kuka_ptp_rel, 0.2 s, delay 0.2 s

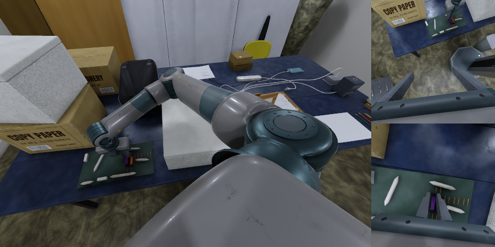R joints 73 19 -101 102 -117 82 -59, 551 -47 780, 12 -8 -99, -55 -83 0, 20. L joints 106 95 -81 136 108 -90 -1, 373 415 1113, 21 -22 -95, -71 -70 0, 128. Torso joints 730. Base. Head -45 52. Camera 108 -51 1448, 44 -44 -78, -70 -71 0

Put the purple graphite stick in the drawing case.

R: PTP_REL {A1 -0.02, A2 -0.06, A3 -0.02, A4 -0.12, A5 0.03, A6 -0.01, A7 -0.05}
